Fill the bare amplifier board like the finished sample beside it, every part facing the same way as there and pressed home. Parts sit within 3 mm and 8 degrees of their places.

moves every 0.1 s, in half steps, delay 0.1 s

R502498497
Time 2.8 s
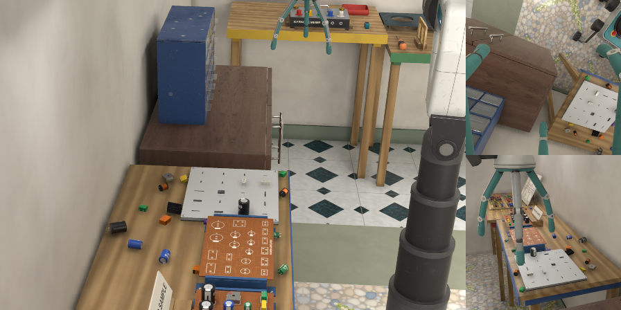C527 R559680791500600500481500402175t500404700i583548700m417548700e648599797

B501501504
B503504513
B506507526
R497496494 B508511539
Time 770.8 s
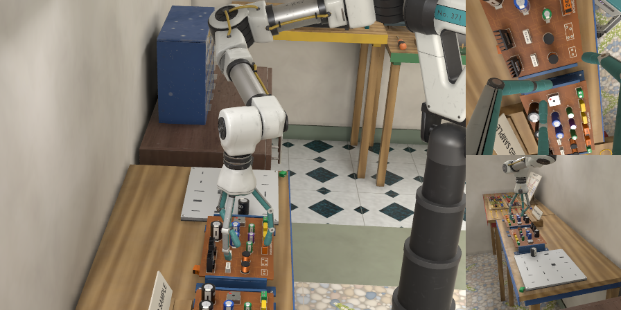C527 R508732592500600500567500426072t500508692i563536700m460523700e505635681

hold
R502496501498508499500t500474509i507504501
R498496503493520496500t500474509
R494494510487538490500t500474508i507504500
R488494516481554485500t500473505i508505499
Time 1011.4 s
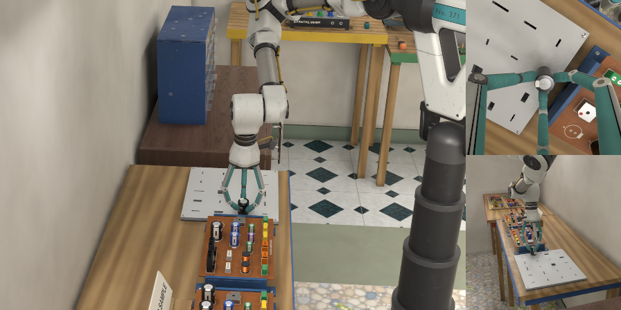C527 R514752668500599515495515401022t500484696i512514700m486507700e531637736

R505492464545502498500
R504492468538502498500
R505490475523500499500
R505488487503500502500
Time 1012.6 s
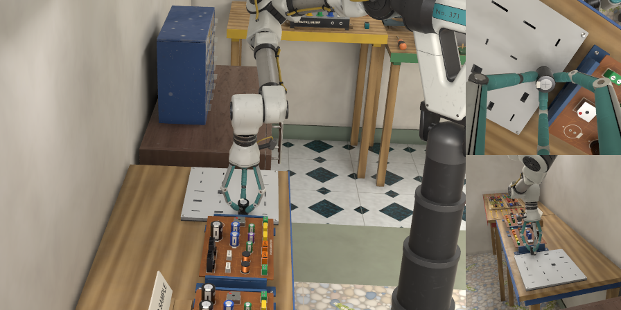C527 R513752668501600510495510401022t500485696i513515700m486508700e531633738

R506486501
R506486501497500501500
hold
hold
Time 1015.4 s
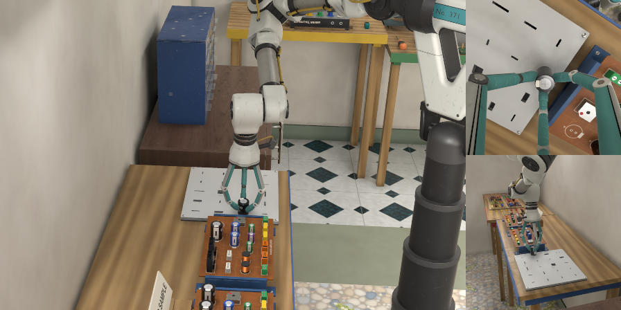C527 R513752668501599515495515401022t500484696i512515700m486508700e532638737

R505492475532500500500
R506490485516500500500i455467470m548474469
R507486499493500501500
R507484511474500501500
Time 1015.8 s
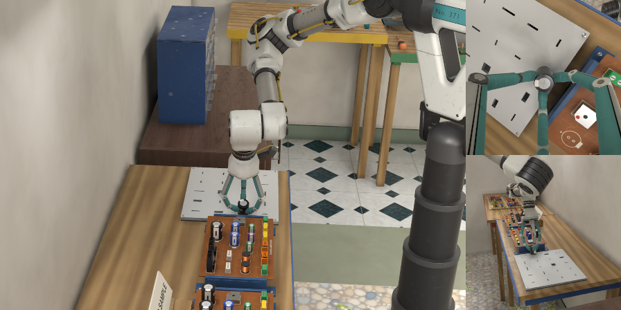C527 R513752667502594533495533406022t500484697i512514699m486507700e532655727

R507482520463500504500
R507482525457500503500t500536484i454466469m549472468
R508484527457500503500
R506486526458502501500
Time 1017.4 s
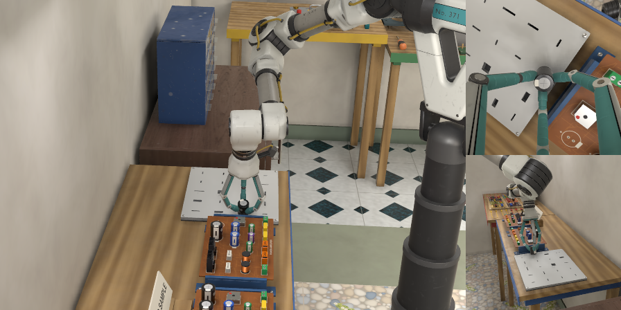C527 R513752667502594533496533406022t500483697i512514699m486507700e533656727

R507482520462502502500t500538483
R507482525457500503500t500536484i454466469m549473469
R509484526457500503500
R507486525460500502500
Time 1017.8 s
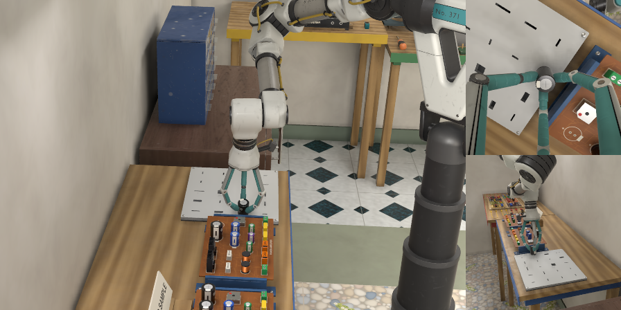C527 R513751668501599516495516401022t500485696i512516700m486508700e533641737

R508488518469500501500
hold
R507486508
hold
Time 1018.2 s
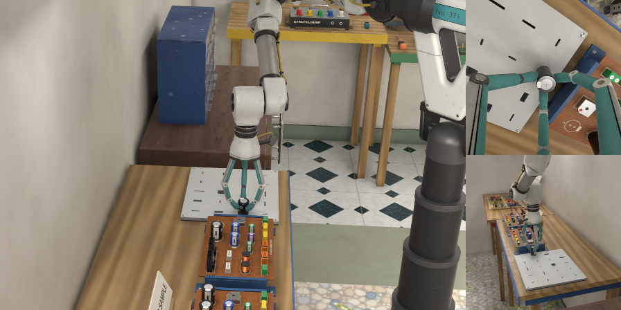C527 R514752669500600497496497400022t500486696i512516700m486509700e531621741

hold
hold
R505488503503502499500
R505486498512502500500
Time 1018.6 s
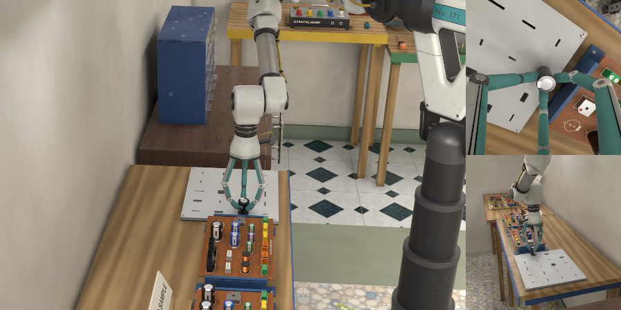C527 R514751669500600496496496400022t500486696i512516700m486509700e531620741

R505486491523502499500
R504488484532500500500
R505488480538500498500
R504490477538500498500
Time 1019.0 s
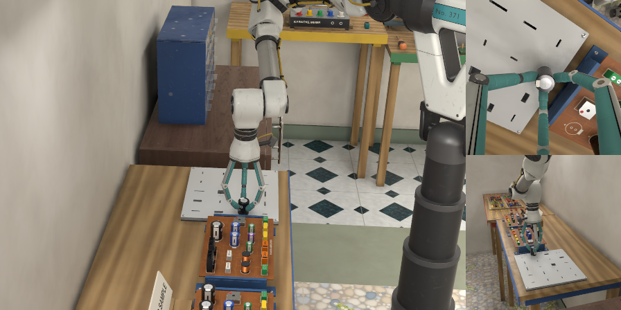C527 R514751669500600506495506400022t500485696i513515700m486508700e533631740

R505492475538502498500
R505492475538502498500t500537483i455467470
R506494473539500499500
R506496473539500499500
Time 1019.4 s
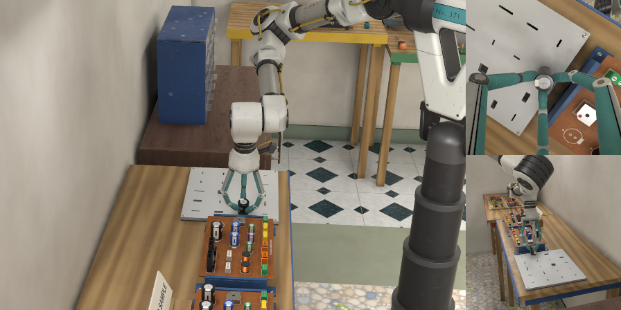C527 R513752668501596527495527404022t500484697i512514699m486507700e534652732

R506496473538500498500
R505494480528500500500
R506492485513500501500
R506488497492502502500i456468472m548475470
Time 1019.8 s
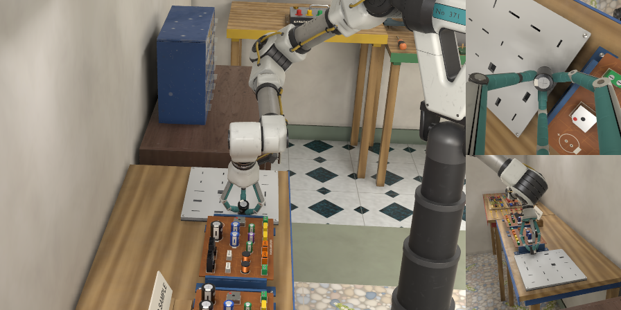C527 R513752666502589546496546411022t500483697i512514699m486506699e534665718

R506482506474502501500
R506480513462502502500
R506478517458500501500t500539482
R507480520457500503500t500536484i454466469m549473469
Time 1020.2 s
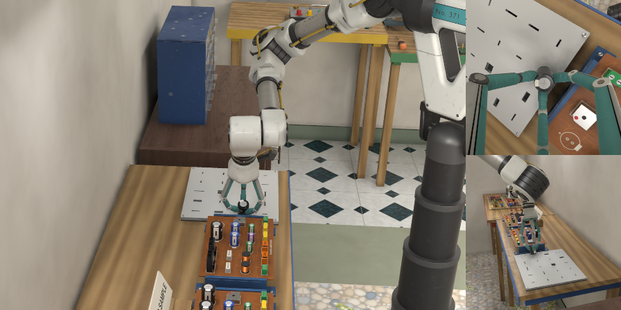C527 R513752666502593536495536407022t500484697i512515699m486507699e534659725

R508480523457500503500
R507482525457500503500
R507484525458500501500
R508486518469500501500
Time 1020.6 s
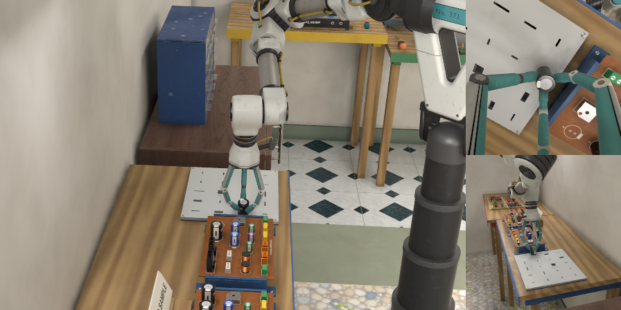C527 R513751668500599512495512401022t500485696i512516700m486508700e534638739

R506486510486500501500
R506486497509502500500
R505486487526502499500
R505488480538502498500
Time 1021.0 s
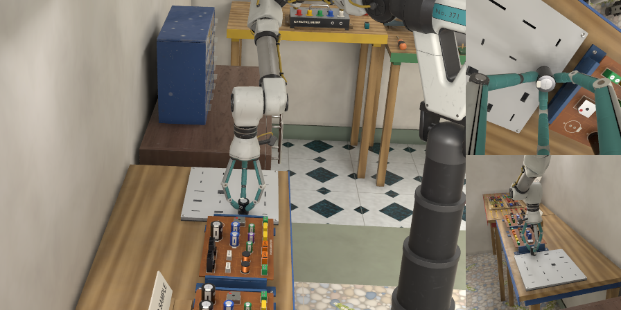C527 R514751669500600501496501400022t500485696i512516700m486508700e532626741

R505490475542500499500
R505492471545500498500
R504494468547500499500
R504496468547500499500t500537483i455467470m548474469
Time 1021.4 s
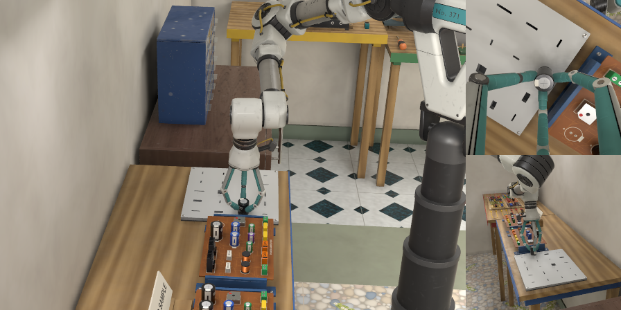C527 R513751668501597523495523403022t500483697i512514699m486507700e535649734

R506498469545500498500
R505496475533500498500
R504494484516500500500
R506488497492502502500t500539482i456469472m548476470
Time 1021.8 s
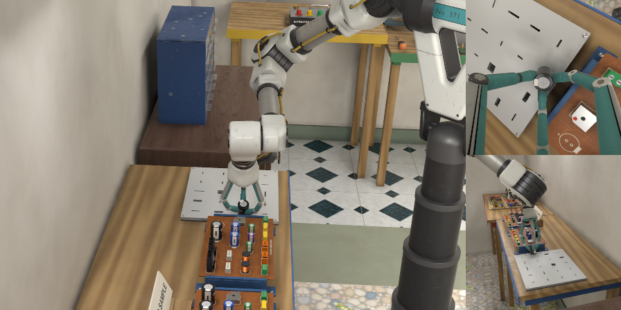C527 R513752666503589545496545411022t500482697i512513699m485506699e535666719

R508482507473502503500
R506480513464500503500
R508480518460500502500
R507480520457500503500i455466470m548473470
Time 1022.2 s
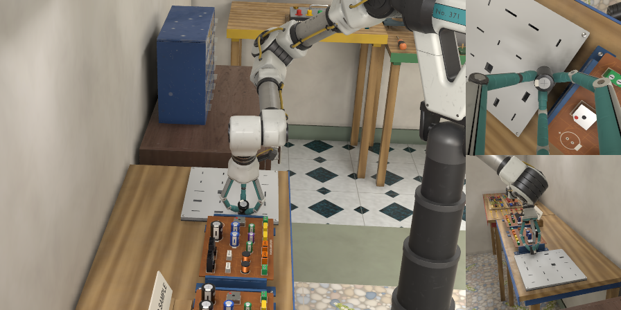C527 R513752666502593536495536407021t500484697i512515699m486507699e535660726

R508480523457500503500t500536484i454465469m549472469
R507484525457500503500
R507484525457500503500
R508486518469500501500
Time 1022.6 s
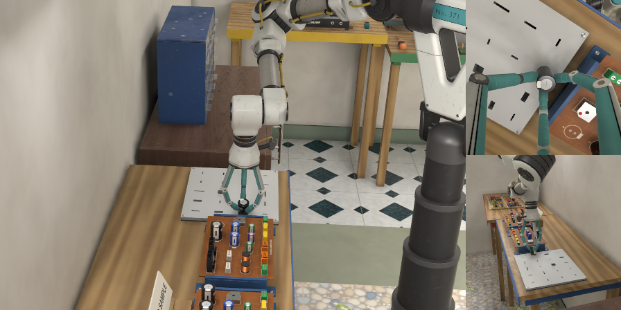C527 R513751668500599512495512401022t500486696i512516700m486509700e535639739

hold
R507486504
hold
hold
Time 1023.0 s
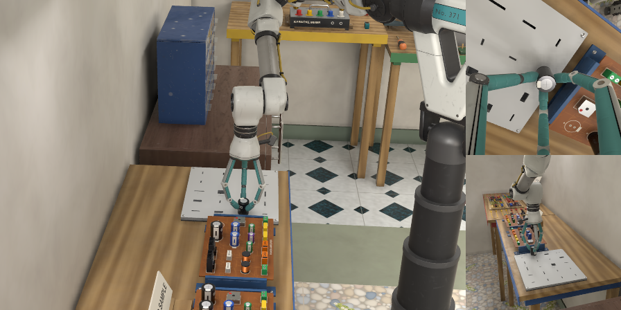C527 R514751669500600498496498400022t500486696i512516700m486508700e532624742

R506486501502502501500
R506486494513502501500
R505488487528502500500
R504488477538502498500
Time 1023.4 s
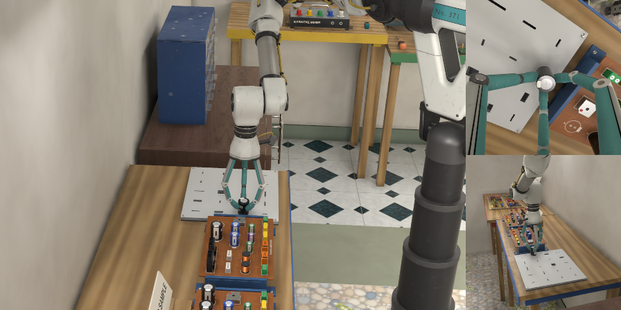C527 R514751669500600500495500400022t500486696i512516700m486508700e533626742

R504490472545500498500
R504492468547500499500
R504496468547500499500i455466470m548473469
R505498466547500499500
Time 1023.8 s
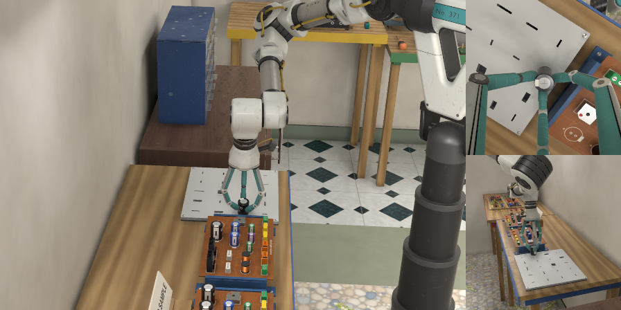C527 R513751668501597523495523403022t500484697i512515699m486507700e536651734

R505498466545500498500
R504496472533500498500
R505494482516500500500i456468471m548475470
R506488497492502502500
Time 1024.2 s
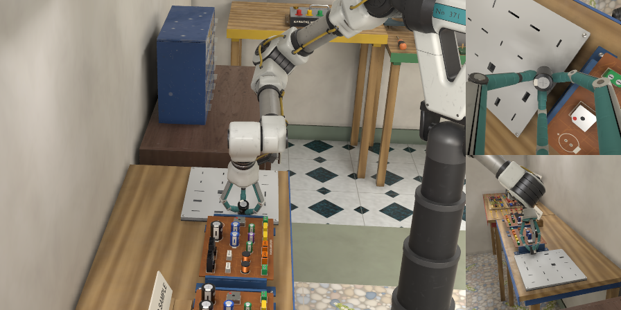C527 R513752666503589546496546411021t500482697i512513699m486505699e536668718

R508484507473502503500t500540482i457470473m548477472
R506480513461500503500
R508478518459500504500t500540481i457468472m548475471
R509480521457500503500
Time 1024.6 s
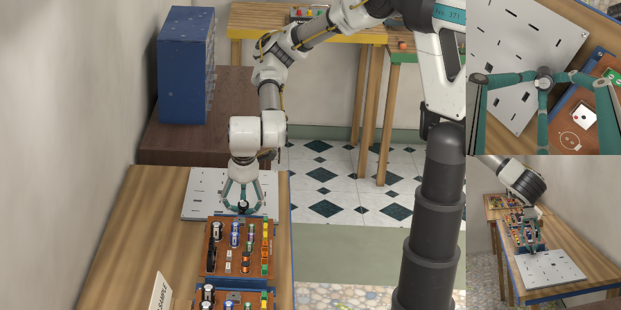C527 R513752666502593536496536407021t500484697i512515699m486507699e536662725

R508482523457500503500t500536483i455465470m548472469
R507484525457500503500t500534485i454464469m549471468
R507484525459500504500
R508486518469500501500
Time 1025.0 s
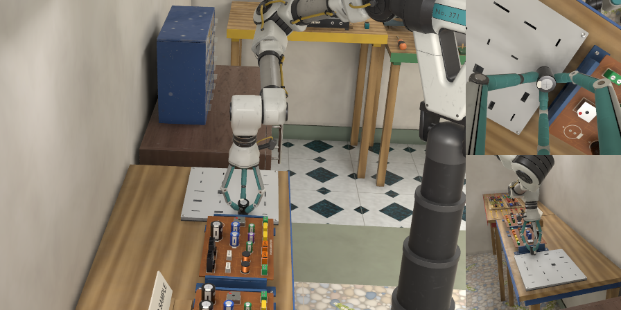C527 R513751668501599512495512401022t500486695i512517700m486509700e536641740

R507486508486500501500
R506486497507502499500
R505488487526502499500
R506488478538502498500
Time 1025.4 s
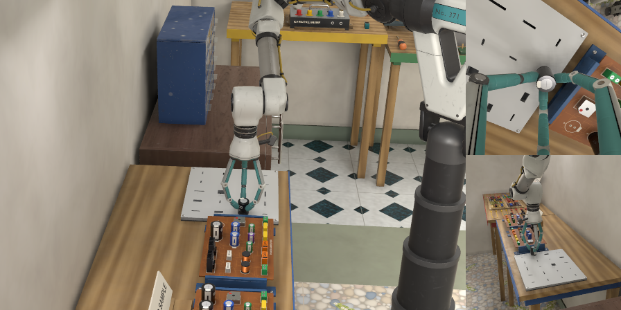C527 R514751669500600501496501400022t500486696i512517700m486508700e534627742

R504490472545500498500
R504492468547500499500
R505496466547500499500t500537483i455466470m548474469
R505498466547500499500
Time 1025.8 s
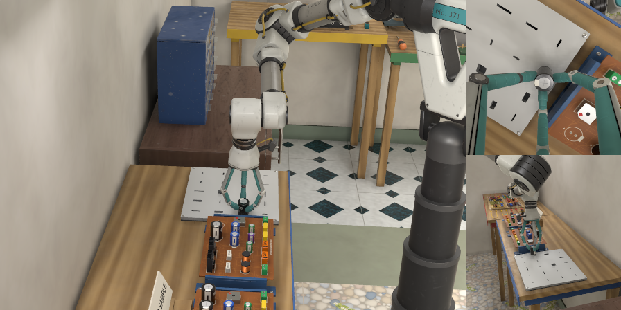C527 R513751668501597523495523403022t500483697i512514699m486506699e538653734

R505498466545500498500i456468471m548475470
R504498472532500500500
R505494482516500500500
R507488495492500502500i456469472m547477471
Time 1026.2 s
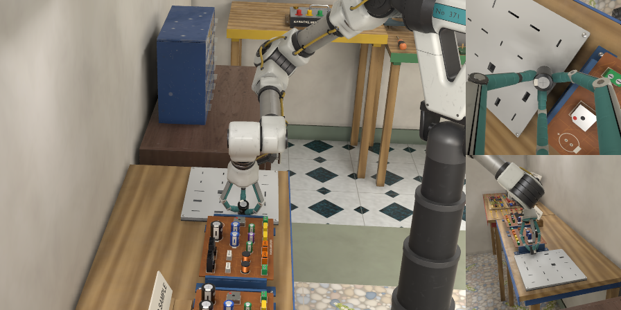C527 R513752666503589546496546411021t500482697i512513699m486505699e537669718

R506484506474500501500
R506480513462500502500
R508480518457502503500t500540481m547476471
R507480520457502503500
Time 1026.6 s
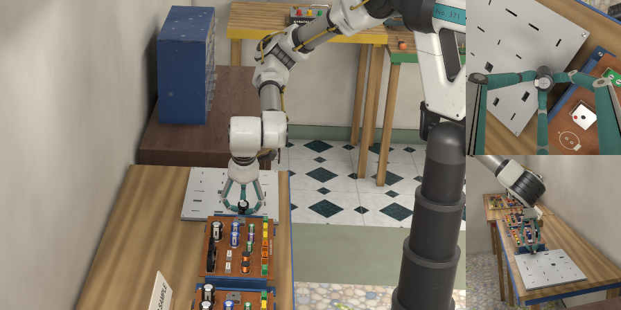C527 R513752666502593536496536407021t500484697i512515699m486507699e537663725

R508482523457500503500t500537483i456465470m548473470
R507484525455500502500t500535486i454464469m549472469
R507484525458500501500
R508486518469500501500
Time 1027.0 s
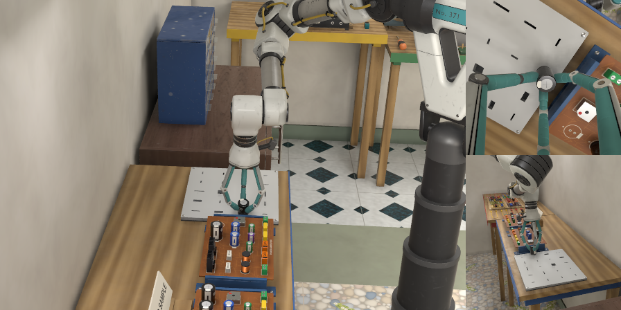C527 R513751668500599511495511401022t500486695i512517700m486509700e537642740

R507486508486500501500
R505486496509502500500
R504488484526502499500
R505490475538502498500
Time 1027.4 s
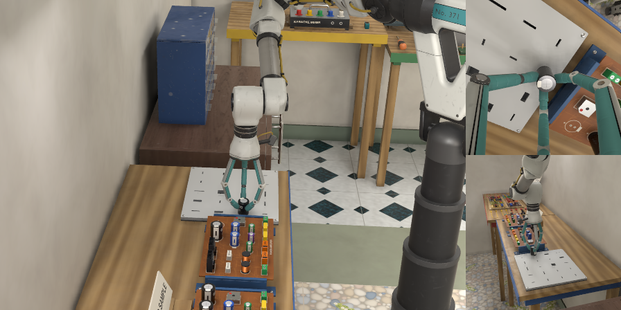C527 R513751669500600501495501400022t500486696i512517700m486509700e535628743

R505492471543500497500
R504494468545500498500t500536483i455465469m548473469
R505496466547500499500
R504498465547500499500i456468471m548475470
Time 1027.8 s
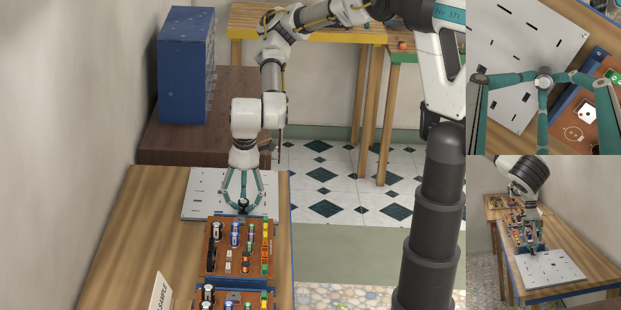C527 R513751668501597523495523403022t500483698i512515699m486506699e539654735

R505498466545500498500
R505496471532500500500
hold
hold
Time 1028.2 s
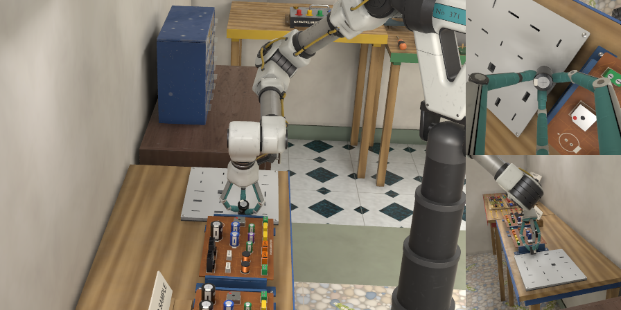C527 R513752666503589546496546411021t500482698i512514699m486505699e537670718

Ri455468470m548475469
R505490487
hold
R505488487
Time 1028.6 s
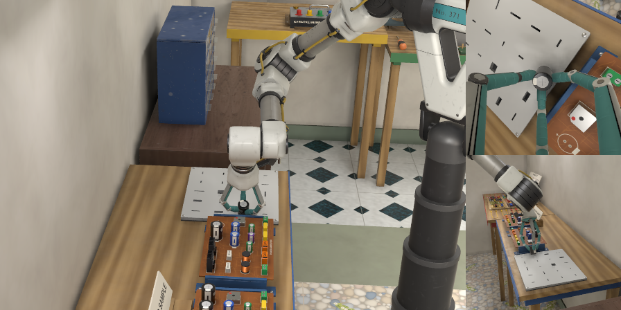C527 R513752665503588548496548412021t500481698i512513699m486504699e537671716

hold
hold
R507486492493500501500
R507484499478500502500
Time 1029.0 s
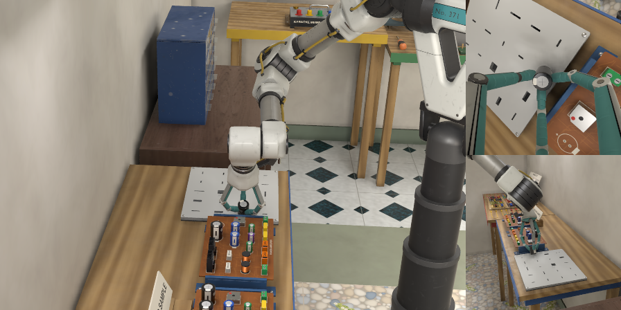C527 R513752665502588548496548412021t500481698i511513699m486504699e537671716

R507482511467500502500
R507482520460502502500
R508486518464502503500
Rt500536484i455465469m549473468
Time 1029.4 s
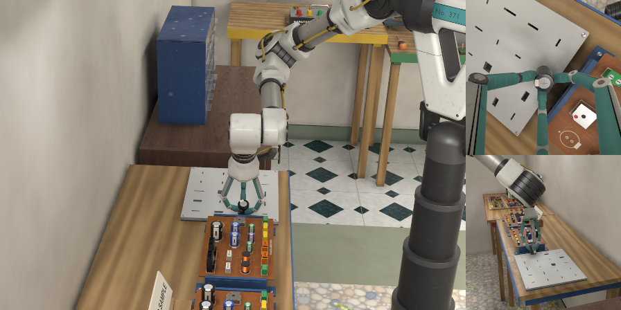C527 R513752666502594533496533406021t500484697i511515699m486506699e538662727

R505492498497500501500
R505492482519500499500
R505492471533502498500
R505490464542502499500
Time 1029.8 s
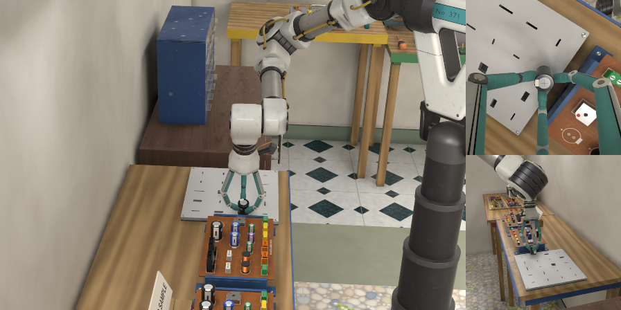C527 R513751667501596528496528404021t500483697i511515699m486506699e538658731

R505488464537500500500
R505486471
R506482485503500502500t500539483i455468470m549476470
R506478501483500502500
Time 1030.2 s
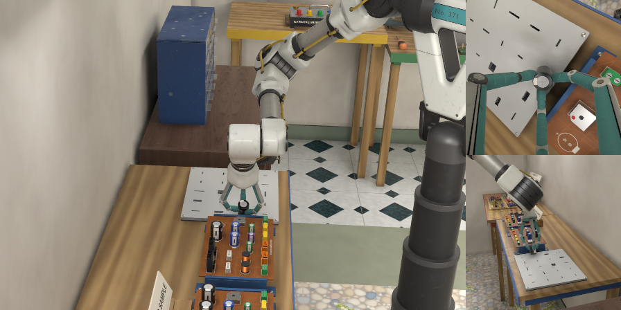C527 R513752665503588547496547412021t500481698i511513699m486504699e537670717

R506478513467502502500
R507482520460500502500
R508484518464500503500
R507488511477500503500
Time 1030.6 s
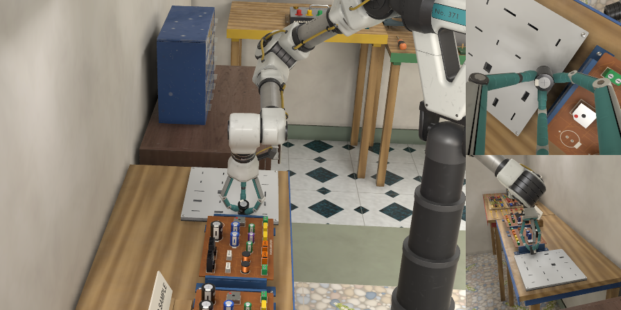C527 R513751666502594533496533406021t500484697i511515699m486506699e538662727

R506492497497502501500i455465469m549473469
R505492482519502499500
R505492471535502499500
R506490462542500499500
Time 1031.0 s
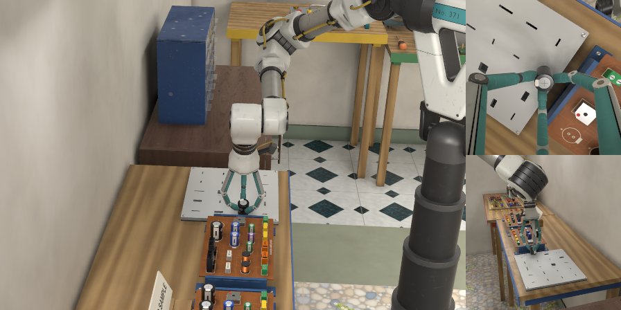C527 R513751667501596528496528404021t500483697i512515699m486506699e538659731

R505488464537500500500
R505484471523500499500
R506482485502500501500
R507478499481500501500
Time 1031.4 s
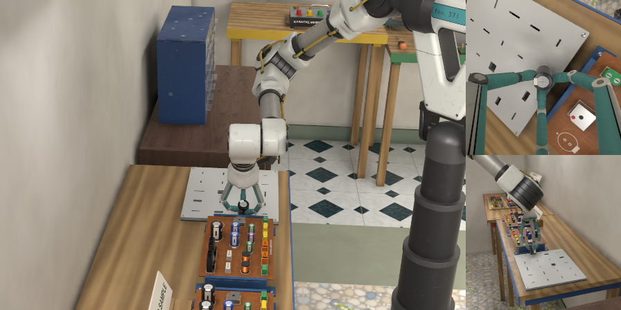C527 R513752665503588547496547412021t500481698i511513699m486504699e537670717

R507478511466502504500
R507480520460502502500
R508484518466502504500
R507488511478500502500
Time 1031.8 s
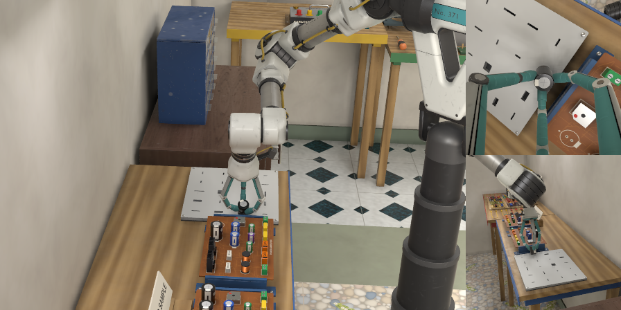C527 R513751666502594533496533406021t500483697i511515699m486506699e538662727

R506490497497500501500
R505492482519500499500
R503492470533502498500
R504490461542502499500
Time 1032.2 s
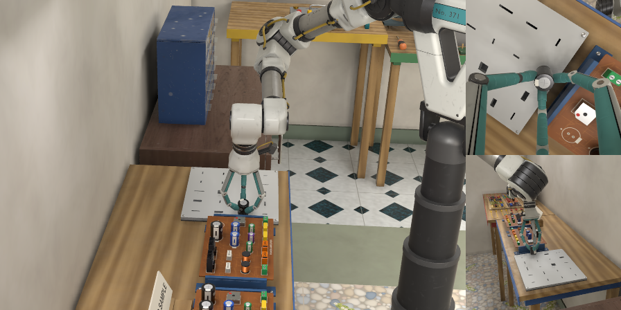C527 R513751667501596528496528404021t500483697i511515699m486506699e538659731

R506488462538502498500i456467470m548476470
R505484471i455467469m548475469
R506482485502500501500
R507478499480500503500
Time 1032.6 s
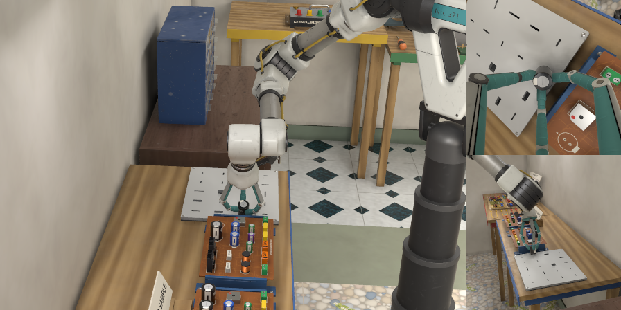C527 R513751665503588547496547412021t500481698i511513699m486504699e537671716

R507478511466500504500
R508480518460500502500
R506484517466500504500
R506488510478500502500
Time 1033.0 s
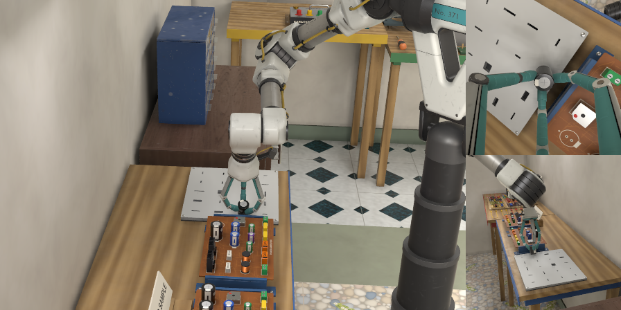C527 R513751666502594533496533406021t500483697i511515699m486506699e538662727

R506490497497502501500
R505492482519502499500
R503492470533502498500
R504490461542502499500
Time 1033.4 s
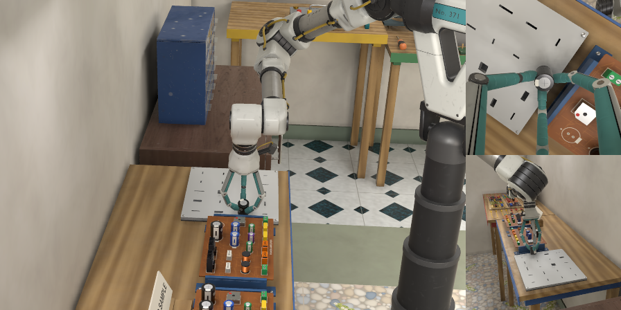C527 R513751667501596528496528404021t500483697i511515699m486506699e538659730

R504488461537500500500
R506484469
hold
hold
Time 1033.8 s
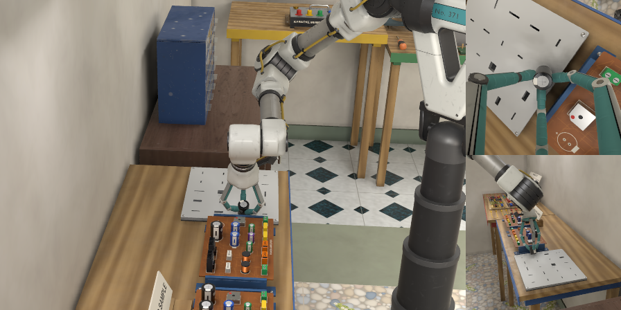C527 R513751665503588547496547412021t500481698i511513699m486504699e537671716

hold
hold
R503482483497502501500
R502480492486502501500
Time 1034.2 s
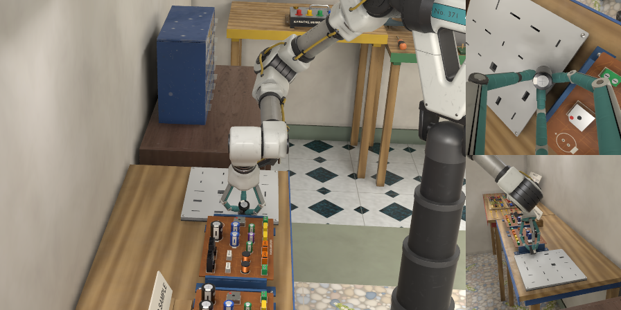C527 R514751665502588548496548412021t500481698i511513699m486504699e537671716

R504478505471500502500
R505478516461500503500
R506482522460500502500
R506486515471500502500
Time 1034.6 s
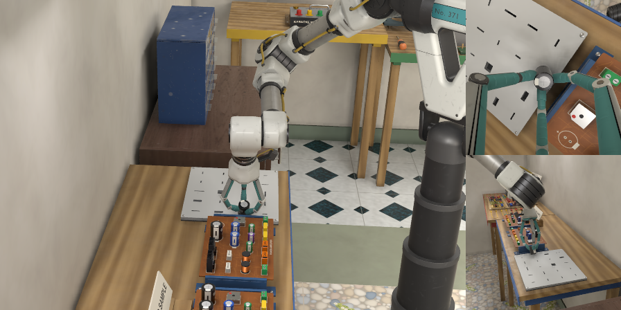C527 R514751666502593536496536407021t500483697i511515699m486505699e538665725

R504488505
R503492490509502500500
R502492476526502499500
R503490463538502498500
